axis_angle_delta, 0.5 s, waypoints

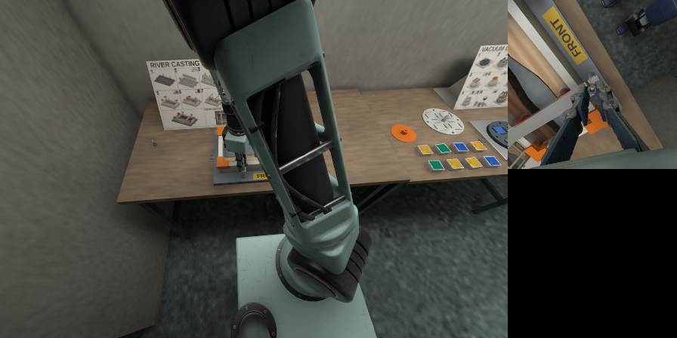R 384 139 963, -1 0 -100, -95 31 1, 14. Base. Head -5 58. Camera -12 129 1552, 53 -5 -85, -9 -100 0

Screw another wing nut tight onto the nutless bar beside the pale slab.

position: 0.1 0.0 -0.2; rotation: -0.01 0.00 -1.00 62.9; gripper: 0.0
base: 0.0 0.0 0.0
